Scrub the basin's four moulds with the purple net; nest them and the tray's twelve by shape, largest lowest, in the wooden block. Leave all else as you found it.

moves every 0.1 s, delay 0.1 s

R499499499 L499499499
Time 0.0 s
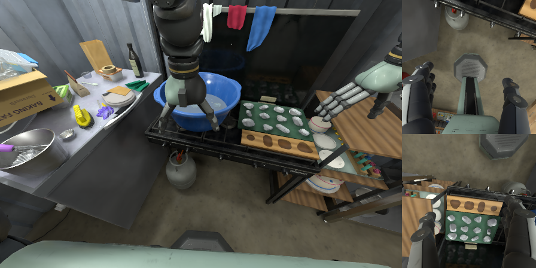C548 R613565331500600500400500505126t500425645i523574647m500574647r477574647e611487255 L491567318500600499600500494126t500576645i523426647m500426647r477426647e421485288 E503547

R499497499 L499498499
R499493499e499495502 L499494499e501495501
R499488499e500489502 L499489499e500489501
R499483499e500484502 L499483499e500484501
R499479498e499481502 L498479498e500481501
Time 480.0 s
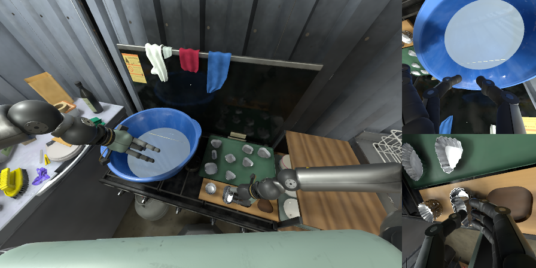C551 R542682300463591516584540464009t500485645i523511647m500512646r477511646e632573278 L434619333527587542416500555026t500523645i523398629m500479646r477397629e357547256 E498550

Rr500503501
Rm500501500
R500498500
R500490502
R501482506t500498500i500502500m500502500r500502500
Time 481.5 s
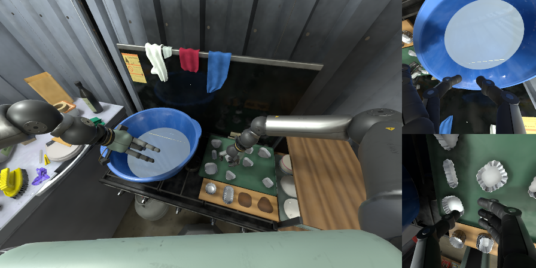C551 R535671346471596503595529490034t500473645i523525647m500525647r477525647e611563305 L434619332527587542416500555026t500523645i523398629m500479646r477397629e357547256 E498550

R493496544500492496500
R495497531500495497500
R498498515
R501499504501499500500
R502500499
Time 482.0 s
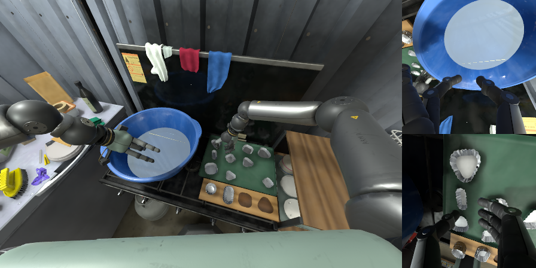C551 R532669364476597500597524500034t500473645i523525647m500525647r477525647e594561315 L434619332527587542416500555026t500523645i523398629m500479646r477397629e358547255 E498550

hold
hold
hold
R498505499t500504500i500496500m500496500r500496500
R496512499t500505500i500495500m500495500r500494500
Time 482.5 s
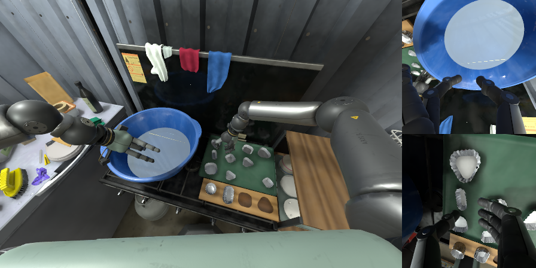C551 R532670364475597500597525500033t500474645i523524647m500525647r477525647e593562315 L434619332527587542416500555026t500523645i523398629m500479646r477397629e358547256 E498550

R495516498t500505500i500495500m500495500
R495517499t500501500i500499500m500499500r500499500
R495516499t500504499i500497499m500498499r500497499
R495516499t500501500i500498500m500498500r500498500
R495515499t500503500m500499500r500498500
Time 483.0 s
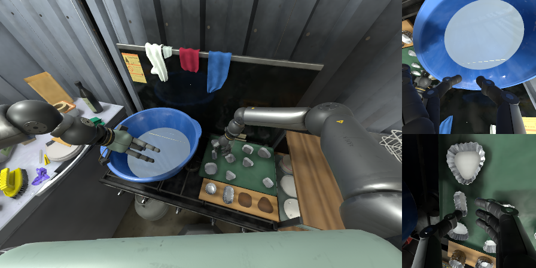C551 R529680364476597500597524500023t500479645i523519646m500520646r477519646e588568316 L434619332527587542416500555026t500523645i523398629m500479646r477397629e358547256 E498550

R496514499t500507498i500497499m500497499r500496499
R498512499t500501500i500499500m500499500r500499500
R497511499t500502500i500499500m500499500r500498500
R498509499t500504499i500497500m500497500r500497500
R498507499500500501500t500501500i500498500m500498500r500498500
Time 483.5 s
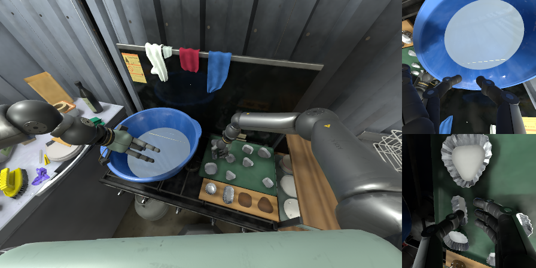C551 R527686364475597500597525500018t500482644i523517646m500518646r477517646e585572317 L434619332527587542416500555026t500523645i523398629m500479646r477397629e358547256 E498550

R499505499500500503500i500499500m500500501
R500503499500500504500t500505498i500498499m500498499r500497499
R501501499500500504500t500498501i500501500m500501500r500501500
R501501499500500504500t500502500i500499500m500499500r500498500
R500502499500500504500t500505498i500497499m500497499r500497499
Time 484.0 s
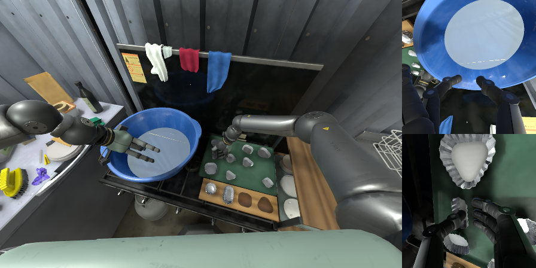C551 R526688364470595500595530500013t500484644i523515646m500515645r477514646e586575316 L434619332527587542416500555026t500523645i523398629m500479646r477397629e358547256 E498550

R500503499500500504500t500509497i500496499m500496499r500495499
R500502499500500503500t500507498r500497499
Rt500495503i500504503m500503503r500505502
Ri500506503m500505503
Rt500496503i500504503m500504503r500502502
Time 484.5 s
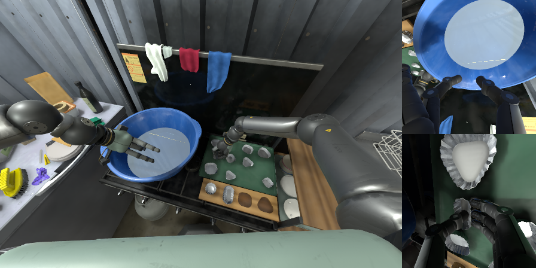C551 R526688364466594500594534500007t500487644i523512646m500512646r477512646e588575315 L434619332527587542416500555026t500523645i523398629m500479646r477397629e358547256 E498550

Rt500503501i500499501m500499501r500497501
Ri500497501m500497501
Rt500505500i500496501m500496501r500496501
Rt500505500i500496501m500496501r500496501
Rt500505500i500496500m500496500r500496500
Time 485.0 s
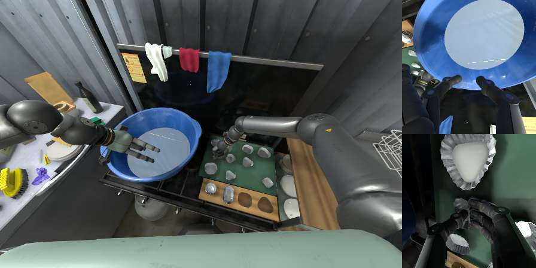C551 R526688364466594500594534500000t500490645i523507647m500508646r477507647e587575315 L434619332527587542416500555026t500523645i523398629m500479646r477397629e357547256 E498550

Rt500503499i500500499m500500499r500499500
Rt500508496i500498498m500498498r500498498
Rt500512493i500495497m500496497r500496497
Rt500513493i500494498m500494498r500495497
R501499498r500494498
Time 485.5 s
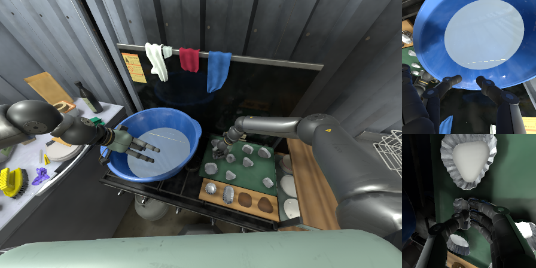C551 R526689364466594500594534500000t500492645i523507646m500507646r477506646e587576315 L434619332527587542416500555026t500523645i523398629m500479646r477397629e358547256 E498550

R501491498t500511495
R501480498i500494498
R501471498
R502467494
R505473482500502501500
